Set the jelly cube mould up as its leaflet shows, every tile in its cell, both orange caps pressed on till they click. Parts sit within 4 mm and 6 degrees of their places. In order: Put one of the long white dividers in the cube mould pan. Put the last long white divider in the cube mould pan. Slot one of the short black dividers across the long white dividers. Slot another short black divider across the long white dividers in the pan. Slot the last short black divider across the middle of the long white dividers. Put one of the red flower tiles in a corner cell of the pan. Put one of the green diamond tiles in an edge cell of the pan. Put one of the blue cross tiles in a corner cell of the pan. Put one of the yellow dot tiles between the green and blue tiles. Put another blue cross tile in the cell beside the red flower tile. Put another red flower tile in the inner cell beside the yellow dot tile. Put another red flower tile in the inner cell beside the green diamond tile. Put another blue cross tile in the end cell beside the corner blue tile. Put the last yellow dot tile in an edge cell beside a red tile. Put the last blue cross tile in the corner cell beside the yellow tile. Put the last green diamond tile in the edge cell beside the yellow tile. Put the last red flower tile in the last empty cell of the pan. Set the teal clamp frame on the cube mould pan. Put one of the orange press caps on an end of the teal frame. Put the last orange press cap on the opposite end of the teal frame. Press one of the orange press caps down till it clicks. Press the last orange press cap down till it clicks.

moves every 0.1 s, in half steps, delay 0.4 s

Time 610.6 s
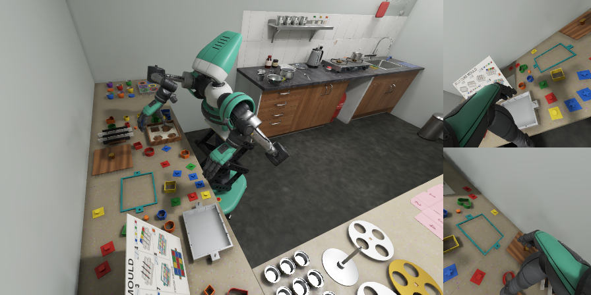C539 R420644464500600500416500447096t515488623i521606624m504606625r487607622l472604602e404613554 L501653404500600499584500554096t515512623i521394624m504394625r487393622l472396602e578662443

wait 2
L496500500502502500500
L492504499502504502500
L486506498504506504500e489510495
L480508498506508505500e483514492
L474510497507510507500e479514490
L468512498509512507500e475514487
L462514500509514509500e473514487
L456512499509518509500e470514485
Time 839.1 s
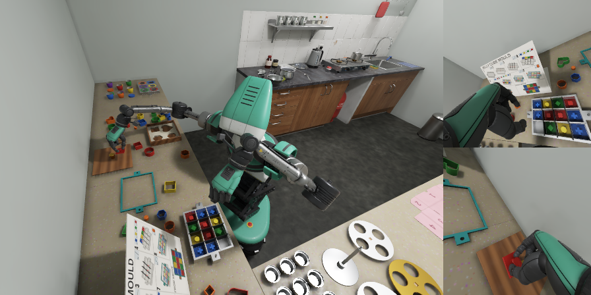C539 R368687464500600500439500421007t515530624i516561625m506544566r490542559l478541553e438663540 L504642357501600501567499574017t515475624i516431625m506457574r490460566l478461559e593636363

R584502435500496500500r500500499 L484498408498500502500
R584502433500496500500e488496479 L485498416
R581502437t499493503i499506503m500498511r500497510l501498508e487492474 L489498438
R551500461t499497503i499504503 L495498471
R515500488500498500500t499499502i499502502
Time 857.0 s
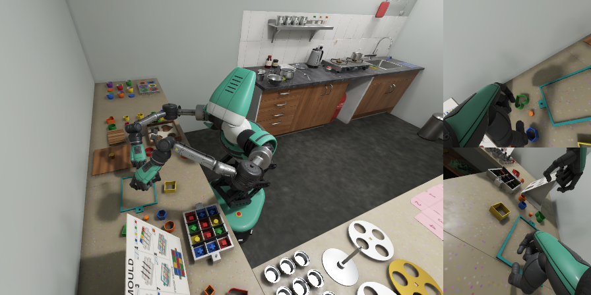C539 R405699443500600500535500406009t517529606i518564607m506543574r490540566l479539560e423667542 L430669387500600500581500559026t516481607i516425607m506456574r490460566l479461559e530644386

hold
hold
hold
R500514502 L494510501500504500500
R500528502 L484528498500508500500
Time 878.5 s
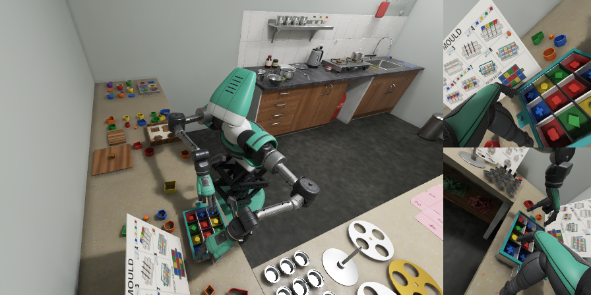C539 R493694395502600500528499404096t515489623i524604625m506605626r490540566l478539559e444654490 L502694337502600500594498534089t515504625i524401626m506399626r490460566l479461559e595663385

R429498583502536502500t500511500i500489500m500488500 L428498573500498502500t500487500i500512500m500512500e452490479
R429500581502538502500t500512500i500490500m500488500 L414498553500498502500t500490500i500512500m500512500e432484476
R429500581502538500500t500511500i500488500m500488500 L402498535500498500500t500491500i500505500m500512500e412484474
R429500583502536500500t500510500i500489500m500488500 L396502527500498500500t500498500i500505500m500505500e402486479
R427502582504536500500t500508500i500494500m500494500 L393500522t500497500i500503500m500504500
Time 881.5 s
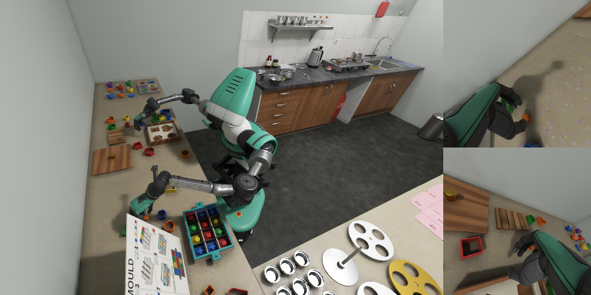C539 R376694527501600499403501523029t515525625i524569626m506569626r490541566l478539559e446662592 L423700376500600500592500540030t515476624i524431625m506431625r490460566l478461560e530659383

R445526560500528502500e489496491
R464530538500518502500e493496493
R484526518502510502500e496500498
R495516506e498502500
Re500498502
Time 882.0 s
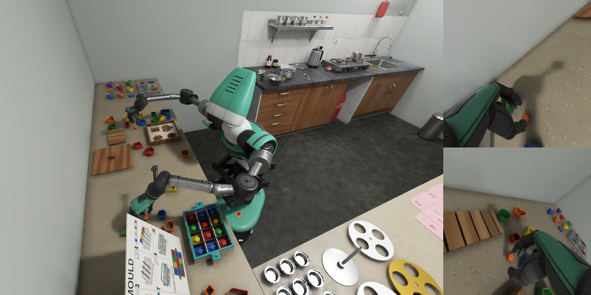C539 R357696548501600500416501554029t515525625i524569626m506569626r490541566l478539559e443662590 L423701376500600500592500540030t515476624i524431625m506431625r490460566l478461560e530659383

R500498500
L502498500
R502502498 L502502500
R505512492 L506516501
R509524491 L510528501
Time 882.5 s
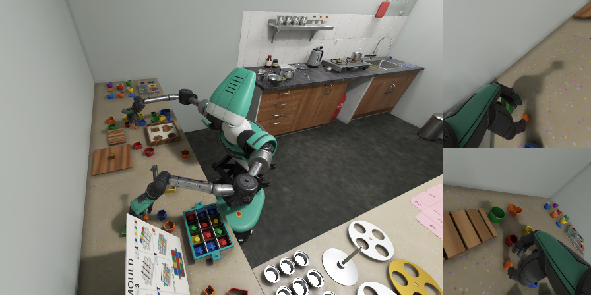C539 R354700552500600500419500559029t515525625i524569626m506569626r490541566l478539559e442662589 L423701376500600500592500540030t515476624i524431625m506431625r490460566l478461560e530659383

R507530495 L508534501
R502528498 L504532500
R502518500 L500520500
L500506500
hold
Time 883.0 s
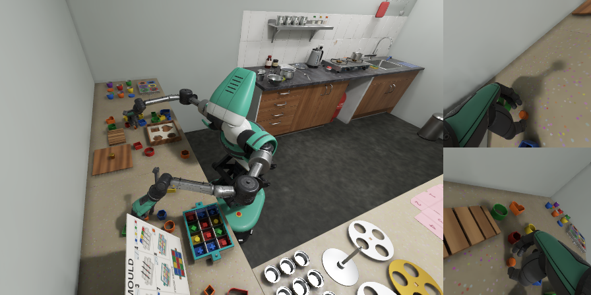C539 R355704551500600500419500559029t515525625i524569626m506569626r490541566l478539559e443662589 L425705376500600500592500540030t515476624i524431625m506431625r490460566l478461560e532661382

Rt500504500i500496500m500497500 Lt500498500i500503500m500503500
R500500500t500506500i500494500m500495500 Lt500496500i500505500m500505500
Ri500494500m500494500 Lt500496500i500505500
Rt500505500i500494500m500494500 Lt500496500i500505500m500505500
Rt500505500i500494500m500494500 Lt500497500i500505500m500505500
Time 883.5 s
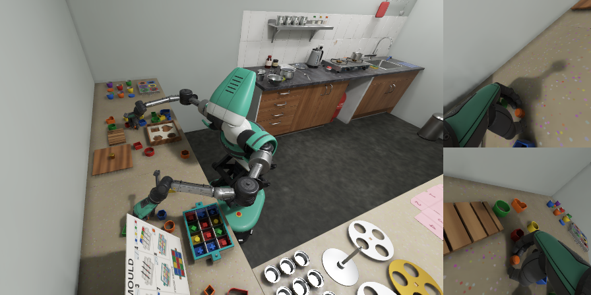C539 R355707551500600500419500559029t515525625i524569626m506569626r490541566l478539559e443663590 L425708376500600500592500540030t515475624i524431625m506431625r490460566l478461560e532663382

Rt500505500i500494500m500494500 Lt500497500i500505500m500505500
Rt500500499i500493499m500499499 Lt500497500i500506500m500505500
Rt500505498i500497498m500497498 Lt500499500i500506500m500506500
Rt501514496i499495498m500494497r500500498l501500498 Lt500501500i500504500m500500499
Rt502523493i498493497m500491496r500500497 Lt500491498i499503499m500503498r500500499l500500499
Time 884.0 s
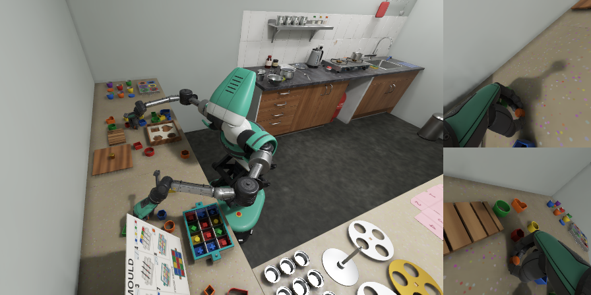C539 R355708551500600500419500559014t515531625i524560626m506561626r490541566l478539559e443663590 L425708376500600500592500540017t515470624i524438626m506438626r490460566l478461560e532663382

Rt502517495i498494498m500492497l501501497 Lt501482494i498505497m500506496r500500497l501500497
Ri498492497r500500497 Lt502479493i498507496m500508496
R500496500r500500497l501500498 L500496500t502485495i499506497m500507497r500500497
R500482500t501516494m500491496l500500498 L500482500i499507497r500500497l501500497
R502466498r500500497l500500498 L500462500m500508497r500500497
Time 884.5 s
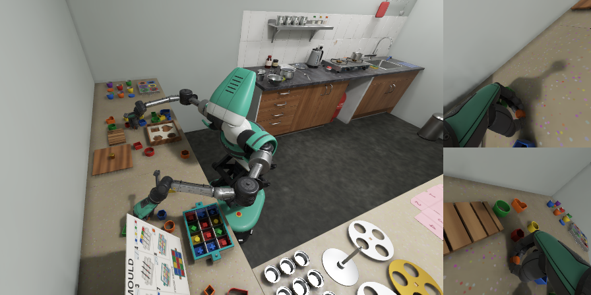C539 R355708551500600500419500559010t515534624i524558625m506560625r490540564l479539558e443663590 L425708376500600500592500540013t515470624i524442626m506441625r490460566l478461559e532663382

R511444489500496500500t501517494l500500498 L502434502i498508498r500500497e496470504
R523432474500490500500i498491497m499490496r500500497l500501498 L504412500t501485496r500500497l500500498e500460504
R541448454500482498500t501518494l500501498 L515406494t501485495l500500498e510464501
R555474436500476498500t501519494r500501498l500501498 L532416485t501484495i498508497m499509496r500499497l500500498e521470496
R563486424500474500500t502521492i498490496m499489495 L556440470l500499498
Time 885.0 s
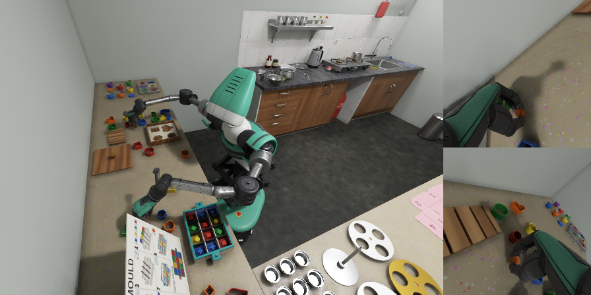C539 R355703550500600500419500559011t516533624i524558625m507560625r490540560l479540554e443663589 L425703376500600500592500540012t516468624i524442625m506441625r490460561l479461555e532661382

R569494421498472500500r499501499l500501499 L579468458
R569500419498472498500m500489495r499501499l500501499 L594490452500500500500t502482494i498509497r499499499
R567500419500472498500 L596498450t502481493i498509496l500499499
R567500421500470498500 L596502450t502480493i498510496m500510495r499499499e590510488
R567500421498470500500t501520493i498489496r500502499 L596500450r500499499e587510493
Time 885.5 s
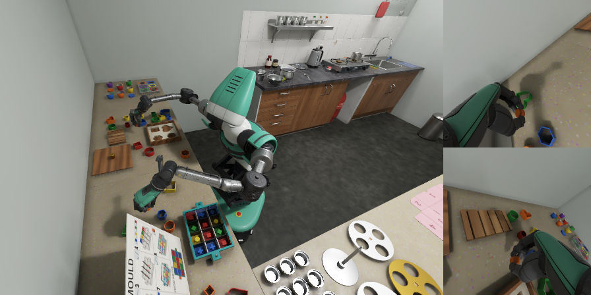C539 R368693535499600500409499542010t516534624i523558625m506560625r491541557l479541552e444661590 L434682372500600500592500540011t515468624i523442625m506441625r491459557l479460552e537653381

R567498421498472500500e486490482 L598498450r500498499l500499500e587510499
R567500421500472498500e480484478 L598500450
R567496421500472500500e479482472 L596496450500500500500
R569502423500472498500e475486467 L596502450
R567500421498472498500e476484465 L596500448
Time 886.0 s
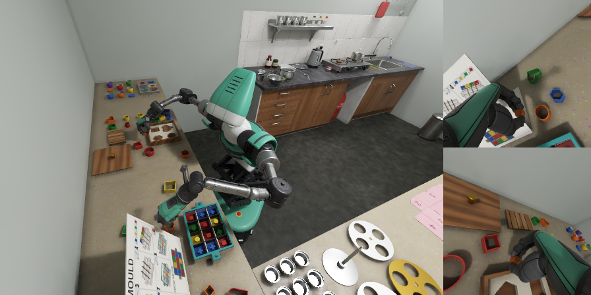C539 R387693513500600500401500515010t516534624i524558625m506560625r490543556l478542551e442661589 L460682358499600499592501540011t515468624i523442625m506441625r490458556l478459551e562656377

R567498421498472500500e474480459 L596502448
R567498421498472500500 L594504452500500500500
R567500421500470498500 L587514455
R565500421500470498500 L566534465
R565498421498472500500 L543550477
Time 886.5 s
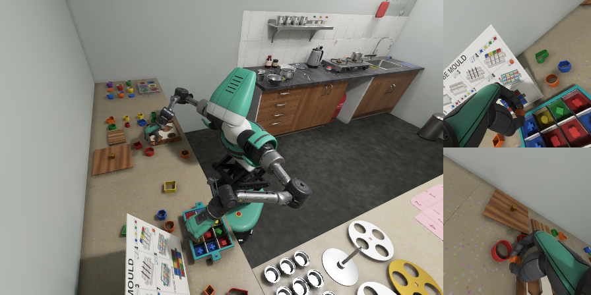C539 R406693491500600500401500489010t515534624i524558625m506560625r490543556l478542551e436657580 L487682344499600499591501540011t515468624i523442625m506441625r490457556l478458551e583659380

R567500421498472500500e479482431 L519548490
R567500423500472500500e484476430 L504532496
R563498424500472500500 L500516500
R558498430498474500500
R544500450498482498500 L500500502
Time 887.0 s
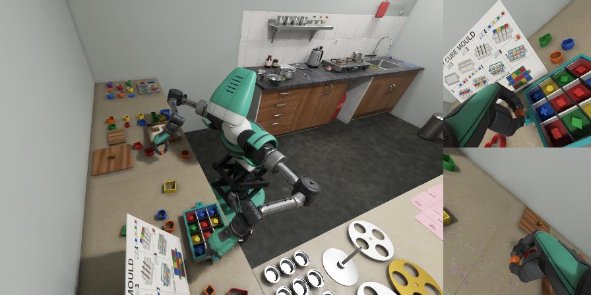C539 R425693468500600500407500462010t515534624i524558625m506560625r490543556l478542551e428652564 L505690335499600499591501540011t515468624i523442625m506441625r490457556l478458551e597663386

R528500469498490498500
R514498485498494500500
hold
hold
hold
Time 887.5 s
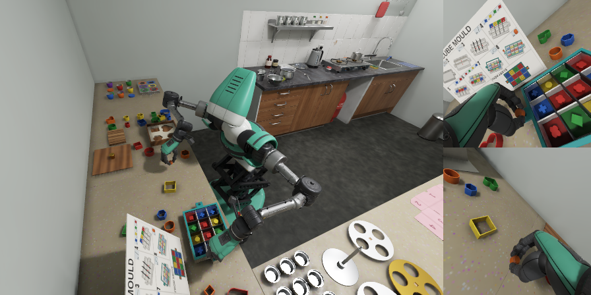C539 R439693451500600500418500443010t515534624i524558625m506560625r490543556l478542551e425648545 L505694334500600499591501540011t515468624i523442625m506441625r490457556l478458551e598663386

hold
hold
L498504500494500497500
L496508502491500493500
L498510502493500493500
L500510500
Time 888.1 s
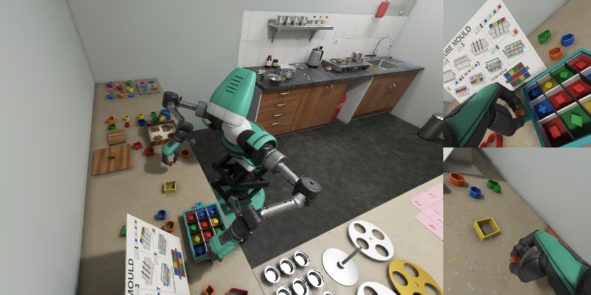C539 R440693450500600500419500442010t515534624i524558625m506560625r490543556l478542551e425648543 L505693335500600499591501541011t515468624i523442625m506441625r490457556l478458551e598663386

L500512500
L500510502
L500506502
Ri498491497 Lt501481493i499509497
hold
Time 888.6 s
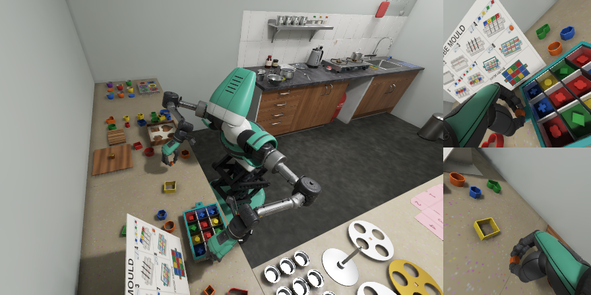C539 R440693450500600500419500442010t515534624i524558625m506560625r490543556l478542551e425648543 L505696334504600494591499541011t515468624i523442625m506441625r490457556l478458551e597664386

hold
Lt501488496i499505498m500506497
Lt500498500i499501500m500501500
Lt500501500i499499500m500499500
Lt500502500i499498500m500499500
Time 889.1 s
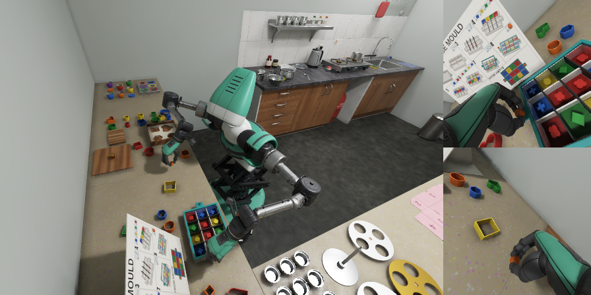C539 R440693450500600500419500442010t515534624i524558625m506560625r490543556l478542551e425648543 L505697334503600494591499540011t515467624i524442625m506441625r490457556l478458551e598664386

Lt501502500i500498500m500498500
Lt501502500i500497500m500498500
Lt501503500i500497500m500497500
Lt500502500i500497500m500497500
Lt499500500i500497500m500497500r500501502l500501501
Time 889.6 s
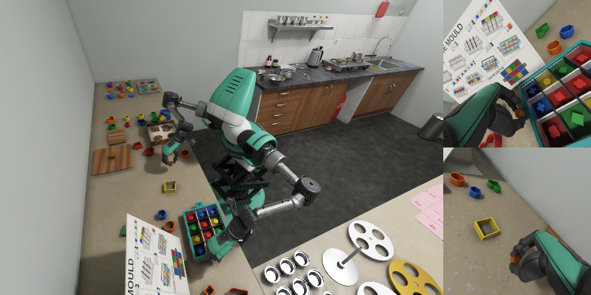C539 R440693450500600500419500442010t515534624i524558625m506560625r490543556l478542551e425648543 L505697335503600494591499540016t514470624i524440625m506439625r490457556l478458551e598664386

Lt500499500r500503503l500500503
L500494500i500498500r500501505l500501503
L500484500r500501503l501502506
L498474498r500500502
L491476493502500502500r500499504l500500503
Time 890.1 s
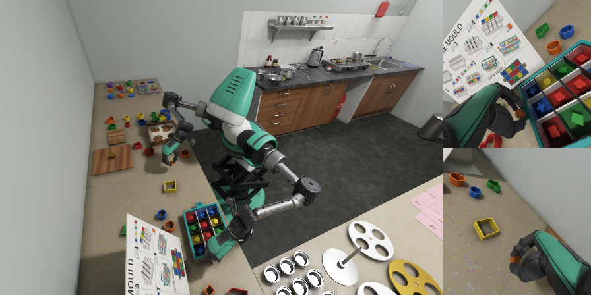C539 R440693450500600500419500442010t515534624i524558625m506560625r490543556l478542551e425648543 L505697335503600494591499540022t515472624i524436625m506435625r490458557l478459552e598664386

L485484490506500503500t500501500r500500504l500500502
L479492486508500505500
L479498486508500505500
Lr500501501
L498498498r500501501l501500501
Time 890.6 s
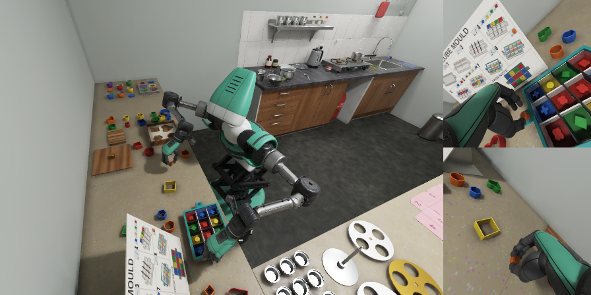C539 R440693450500600500419500442010t515534624i524558625m506560625r490543556l478542551e425648543 L503693334502600495591500541022t515472624i524434625m506434625r490459563l478460558e596663385

hold
Lr500500501
L500502502
L500506502
L500510500
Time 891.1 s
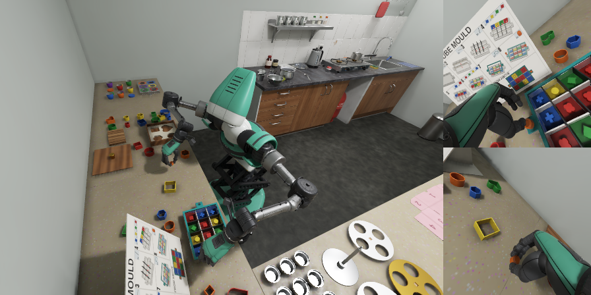C539 R440693450500600500419500442010t515534624i524558625m506560625r490543556l478542551e425648543 L500692331500600500591500540023t515472624i524434625m506434625r490460565l479461559e592663383

L502510500
L502510500
L500510500
L500514500t500500501
L500518500502500500500
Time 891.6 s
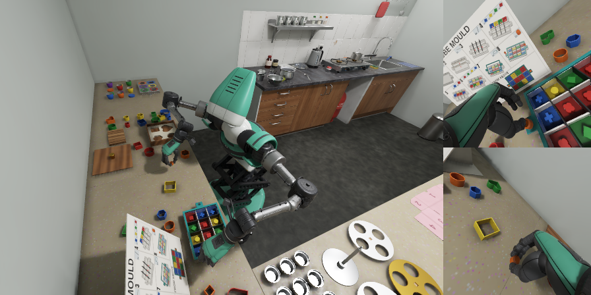C539 R440693450500600500419500442010t515534624i524558625m506560625r490543556l478542551e425648543 L500694331500600500591500540023t515472624i524434625m506434625r490460566l479461560e592663383

L500522498
L502526498
L502530498
L500534498t501502501
L500538496
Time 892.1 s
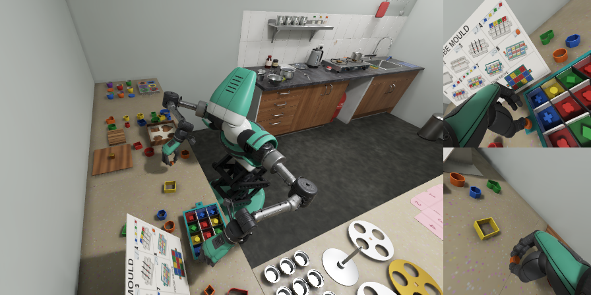C539 R441693450500600499419500442010t515534624i524558625m506560625r490543556l478542551e425648543 L500694332499600500591501541022t515471624i524434625m506434625r490460566l479461560e592663383

L500544496t502503501
L500548496
L499506494t502504502
R497504492 L499506494
Lt502505502
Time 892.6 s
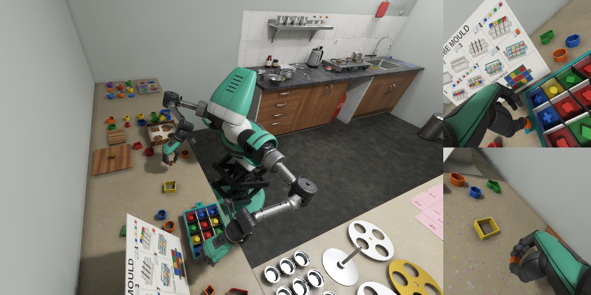C539 R441693451500600499419499442010t515534624i524558625m506560625r490543556l478542551e425648543 L500694332499600500591501541021t514470624i524434625m506434625r490460566l479461560e592663383

R502496502
hold
Lt501502500
hold
R505500490500498500500 L502504502
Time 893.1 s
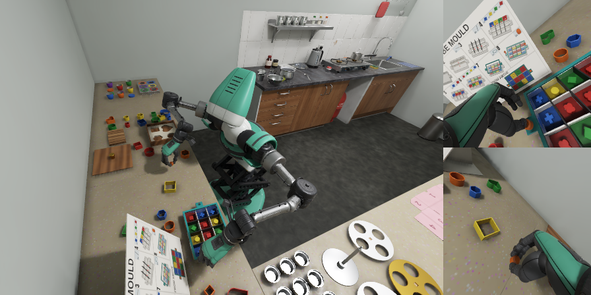C539 R440693450500600500419500442010t515534624i524558625m506560625r490543556l478542551e425648543 L500694331500600500591500540024t516473625i524434625m506434625r490460566l479461560e592663383

R514500479500496500500 L502494500t500501500
R529500459500490500500 L502490498498500500500
R545500441500484500500 L502490500t499499499
R556500426500482500500e511488419
R561500420498482500500e518488413 L500502500
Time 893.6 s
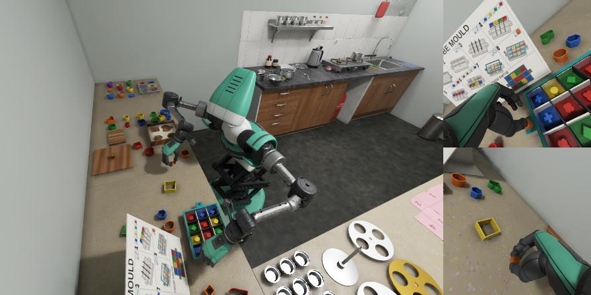C539 R441693449500600499419500441010t515534624i524558625m506560625r490543556l478542551e425648543 L500694332500600500591500540024t516473625i524434625m506434625r490460566l479461560e592663383

R561500418498480500500e519494420 Lt500499500
R561502418498480498500e525498418 L500504500
R561498418498480498500
R563498418498480500500
R563500418498480500500
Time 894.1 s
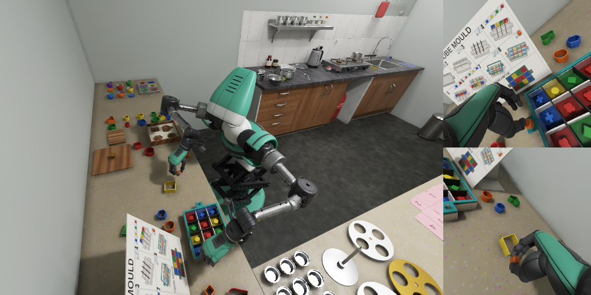C539 R455693431500600500429500429010t515534624i524558625m506560625r490543556l478542551e427646524 L500693331500600499591500541023t515473624i524434625m506434625r490460566l479461560e592663383

R561500418498480500500e544502428
R559500420498480500500e545502437
R557500424496480500500e545508443
R545502441496486500500e537510456
R528500463498492500500e527504471
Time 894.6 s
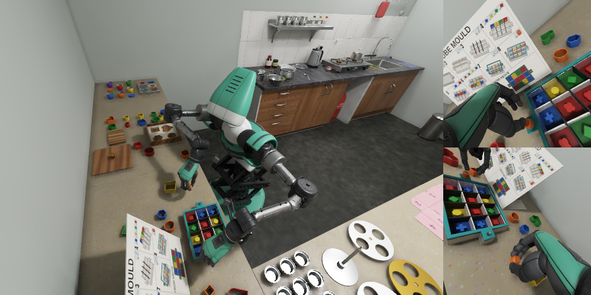C539 R472693408501600500444500417010t515534624i524558625m506560625r490543556l478542551e436647502 L500693331500600499591500540023t515472624i524434625m506434625r490460566l479461560e592663383

R514498481498496500500
R503500494498498500500
R500500500
hold
hold
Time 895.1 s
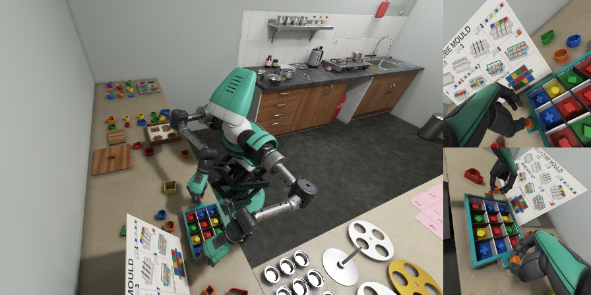C539 R484693392501600499455500411010t515534624i524558625m506560625r490543556l478542551e448648488 L500693331500600499591500540023t515472624i524434625m506434625r490460566l479461560e592663383

R500502498500500502500
R498506498498500504500
R498510498497500506500
R498512500
R500512500
R500510500
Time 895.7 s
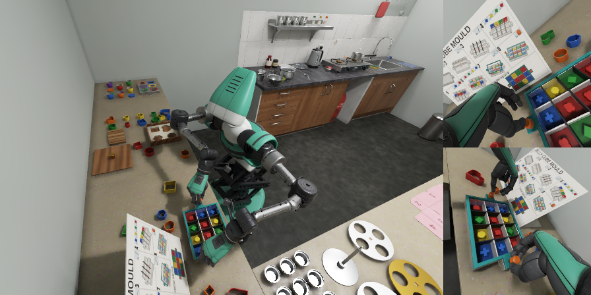C539 R484693392501600498456499410010t515534624i524558625m506560625r490543556l478542551e448648487 L500693331500600499591500540023t515472624i524434625m506434625r490460566l479461560e592663383

R502508500
hold
hold
hold
Rt500510497i499495499m500494498
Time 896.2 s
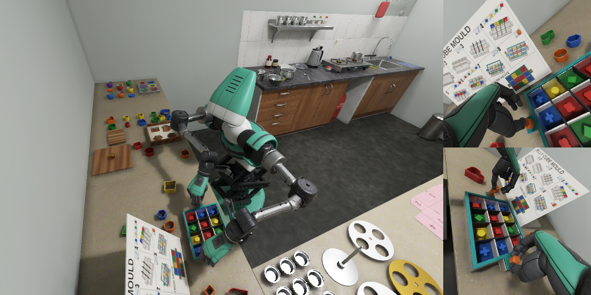C539 R484696391498600497456497410010t515534624i524558625m506560625r490543556l478542551e448649487 L500693331500600499591500540023t515472624i524434625m506434625r490460566l479461560e592663383

Rt500499500i500499500m500499500
Ri500501500m500501500
Rt500499500i500502500m500501500
Rt500499500i500502500m500502500
Rt500498500i500503500m500503500
Rt500495500i500506499m500505499r500498503l500499503
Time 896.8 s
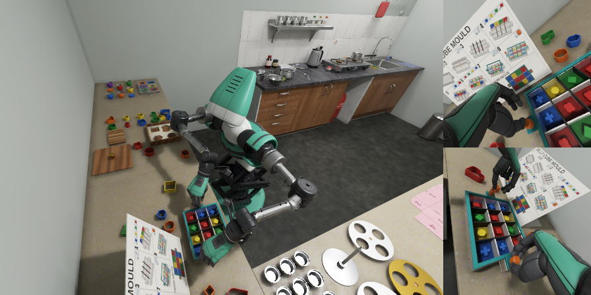C539 R484697391498600497456497410012t515533624i524559626m506561626r490543556l478542551e448649487 L500693331500600499591500540023t515472624i524434625m506434625r490460566l479461560e592663383

Rt500496500r500499503
Rt500498500m500501500r500498506l501498506
Ri500501500r500499503l500499503
R500492502m500499500r500497504l500500503
R500480502r500498503l500500502
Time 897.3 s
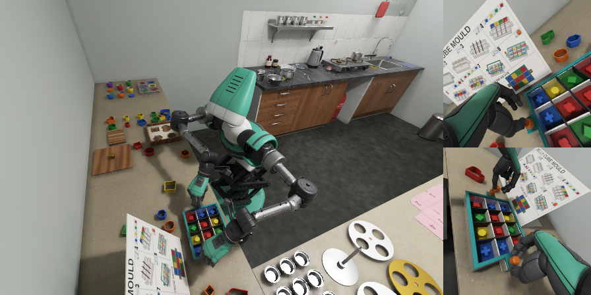C539 R484697391498600497456497410019t515530624i524562626m506565626r490543556l478542551e448649487 L500693331500600499591500540023t515472624i524434625m506434625r490460566l479461560e592663383

R496472496r500499503
R493474489502500498500
R490482483r500501502l500500501
R486492478502500498500
R488500481502500498500
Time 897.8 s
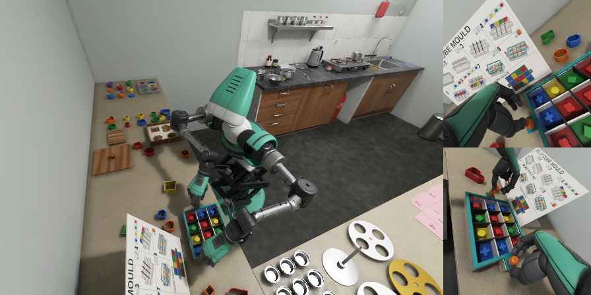C539 R484695391498600497456497410023t515528624i524566625m506566625r490539563l478540557e448648487 L500693331500600499591500540023t515472624i524434625m506434625r490460566l479461560e592663383

R493500491502500498500l501499501
R498500498
hold
hold
R502502502
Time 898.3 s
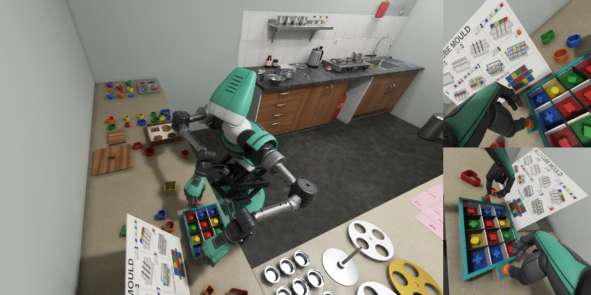C539 R481691387500600500456499410023t515528624i524566625m506566625r490540566l478540559e451648485 L500693331500600499591500540023t515472624i524434625m506434625r490460566l479461560e592663383

R502506502
R500510500
R500510500
R500510500
R500512500
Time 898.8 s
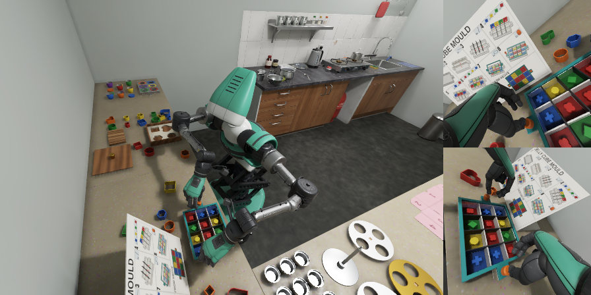C539 R481692387500600500456500410023t515528624i524566625m506566625r490540566l479539559e451649485 L500693331500600499591500540023t515472624i524434625m506434625r490460566l479461560e592663383

R500516500
R500520500
R498524500
R498528500e498502500
R498532498t501499501
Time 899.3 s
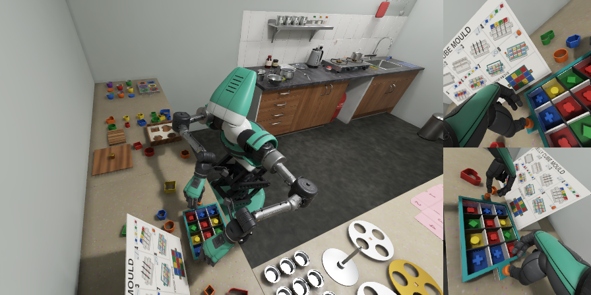C539 R481693387500600500456500410023t515528624i524566625m506566625r490540566l479539559e451650484 L500693332500600499591500540023t515472624i524434625m506434625r490460566l479461560e592663383

R496534498
R496538498
R498544498t502498501
R496504496500500500500t502498502
R496504496500500502500t502497502 L497506494
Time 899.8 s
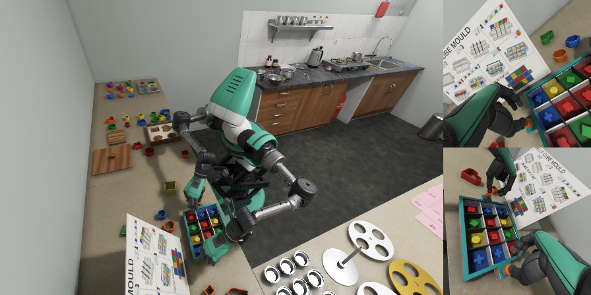C539 R482694387501600500456500410022t514529624i524566625m506566625r490540566l479539559e451649484 L500693332500600499591500540023t515472624i524434625m506434625r490460566l479461560e592663383

hold
R502506502
hold
Rt501500500
R500504500500500502500 L502500500t500503500i500497500m500497500
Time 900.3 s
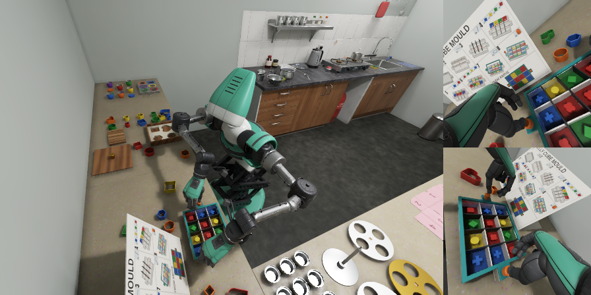C539 R481693386502600501456501410025t515526625i524566625m506566625r490540566l479539559e451650484 L500694331500600500591500540023t515472624i524434625m506434625r490460566l479461560e592663383

R500498500 L508492505t500509500i500491500m500491500
R500492500500500504500 L517478512t500511500i500489500m500489500
R500488500t500500499 L532460524i500492500m500492500
R502488502t499497499i500503500m500503500 L543448533
R507488507t499492499i500508500m500509500 L548442535
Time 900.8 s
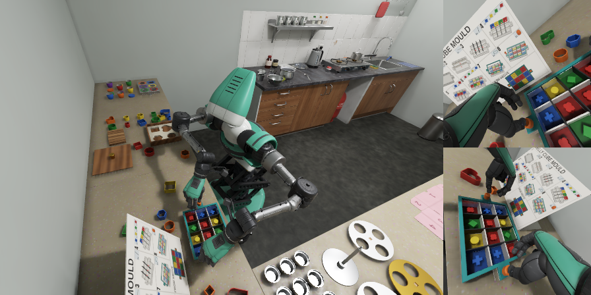C539 R481693386500600500456500410024t516527625i524566625m506566625r490540566l479539559e451649484 L501693332500600499591500540025t515473624i524433625m506433625r490460566l479461560e592663383

R515482512t499490500i500510500m500510500 L547444533
R528466521m500508500 L534458524
R541452531e505466509 L521476514
R548446535e513444511 L509490507
R549448534e520430518
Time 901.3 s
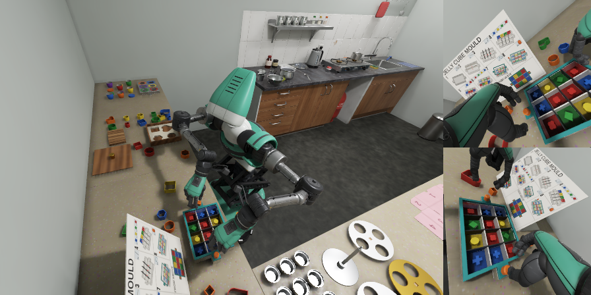C539 R482690387499600500456499410033t515523624i524571625m506571625r490540566l479539559e451648484 L511680339500600499591501541045t515483624i524423626m506423625r490460566l479461560e599663387

R535460526e521442514
R520478516e511472507
R508488505
hold
hold
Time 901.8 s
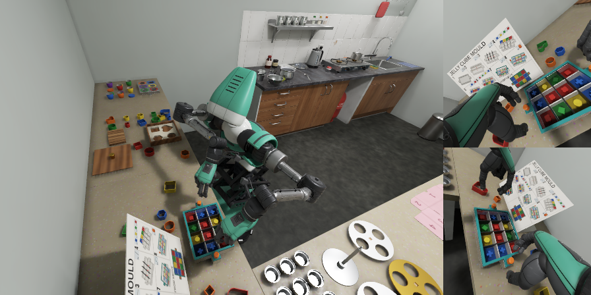C539 R494678395499600499456499410044t515517624i524576625m506577625r490540566l479539559e454636487 L515676342500600499591500541045t515483624i524423626m506423625r490460566l479461560e602662389

hold
hold
hold
hold
hold
